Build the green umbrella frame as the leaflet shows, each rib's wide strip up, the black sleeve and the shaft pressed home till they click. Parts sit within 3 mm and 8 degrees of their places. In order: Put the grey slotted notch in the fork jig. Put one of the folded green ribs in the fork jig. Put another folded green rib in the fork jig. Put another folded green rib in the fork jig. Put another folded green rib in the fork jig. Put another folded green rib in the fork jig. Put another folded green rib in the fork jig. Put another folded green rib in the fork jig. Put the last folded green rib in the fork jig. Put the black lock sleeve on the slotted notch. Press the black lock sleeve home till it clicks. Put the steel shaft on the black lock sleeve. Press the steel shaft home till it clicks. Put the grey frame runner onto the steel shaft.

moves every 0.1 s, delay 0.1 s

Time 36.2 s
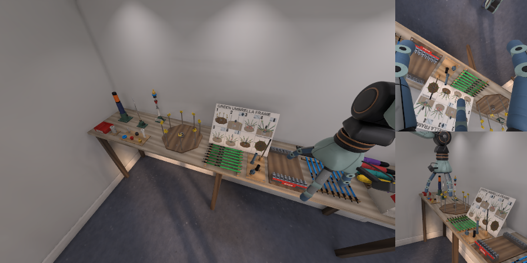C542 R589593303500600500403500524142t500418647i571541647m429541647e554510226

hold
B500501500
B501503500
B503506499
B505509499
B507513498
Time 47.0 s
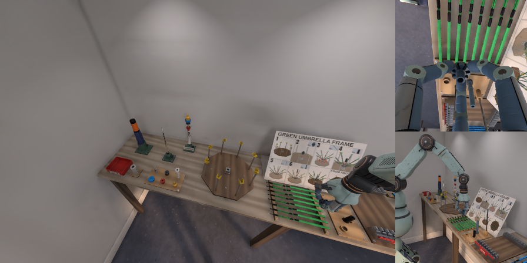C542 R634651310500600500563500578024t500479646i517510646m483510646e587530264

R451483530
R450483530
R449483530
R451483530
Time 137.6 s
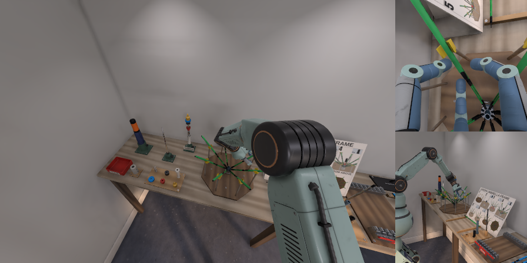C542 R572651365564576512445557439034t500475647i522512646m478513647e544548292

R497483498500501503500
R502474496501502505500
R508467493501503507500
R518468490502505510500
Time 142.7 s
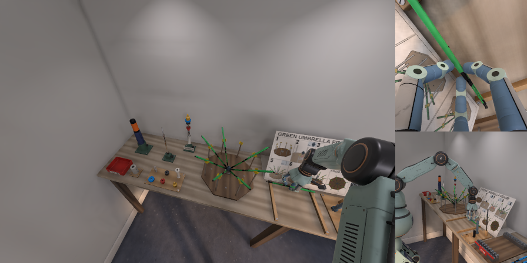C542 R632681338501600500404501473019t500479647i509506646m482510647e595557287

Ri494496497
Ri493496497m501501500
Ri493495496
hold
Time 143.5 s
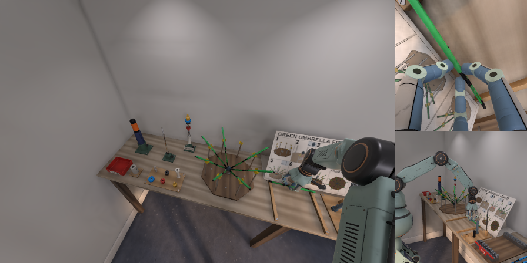C542 R632680338501600500404501473018t500478647i508504646m481509647e595557287

R496479502502497499500
R492469504503493498500
R489459506505490496500
R485451508506487495500
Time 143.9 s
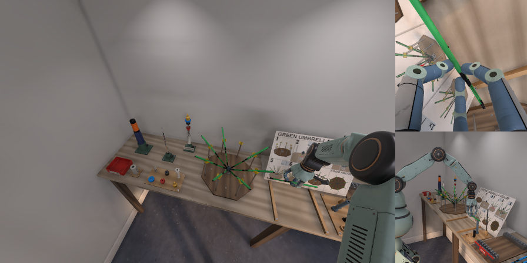C542 R629667340504600505407506464018t500478647i508504646m481509647e590547282

R481444510507483493500
R480444511508482492500
R479444512508482491500
R475447514507482490500
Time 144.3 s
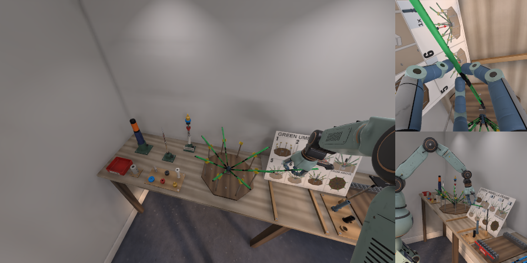C542 R621642345513597519421522443018t500478647i508504646m481509647e578531271

R471454516507482490500
R465466520507482490500
R459476524506482488500
R454488527505483488500
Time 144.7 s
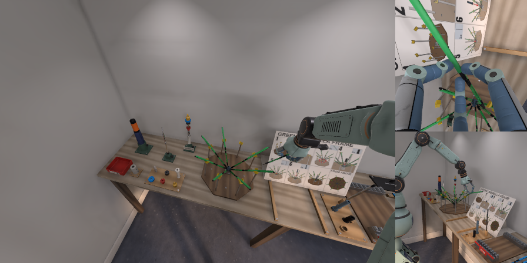C542 R606626354522592533444540427018t500478647i508504646m481509647e567523263

R450496529506483488500
R450503530505484487500
R451509529505485487500
R453515527504485486500
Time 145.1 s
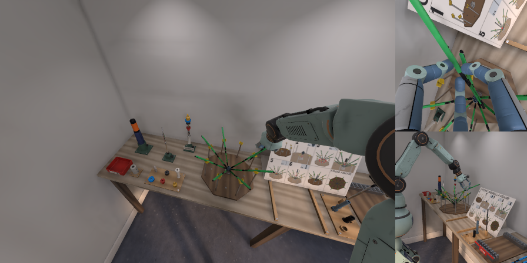C542 R585626367530584546472554420018t500478647i508504646m481509647e559524267

R456520525504486486500
R463524522504488488500
R469527519503490489500
R477525514502492491500
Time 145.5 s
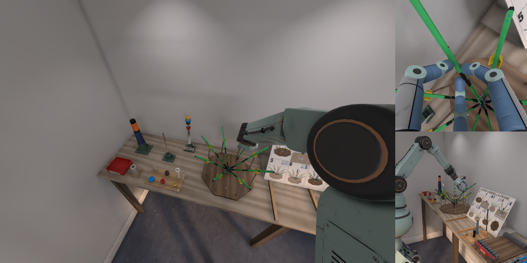C542 R568636377536575555498560420018t500478647i508504646m481509647e552531277

R483523510502494494500
R490518506502496496500
R495513504
R497508502501499499500
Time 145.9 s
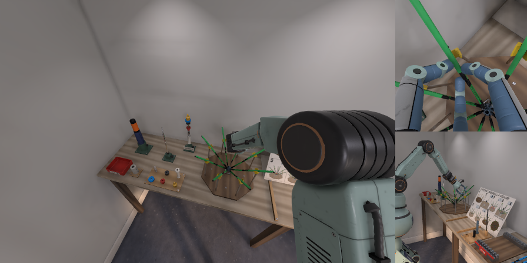C542 R563644380537571559507562422018t500478647i508504646m481509647e549537283

R499505501
R500503500
hold
hold
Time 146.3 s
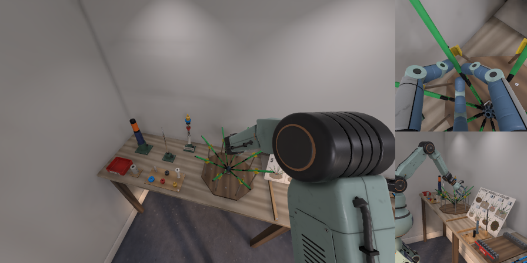C542 R563646380537571560507562422018t500478647i508504646m481509647e548538284

hold
R500501499
R500502499499500500500
R499505499
R499507499499499500500
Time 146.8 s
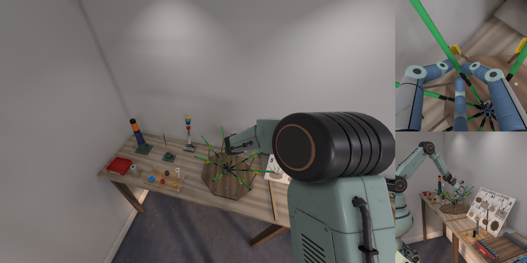C542 R563647380537571559507561421018t500478647i508504646m481509647e548538285

R500508500
R501507501498500501500
R501508502497500502500
R502507502498500502500
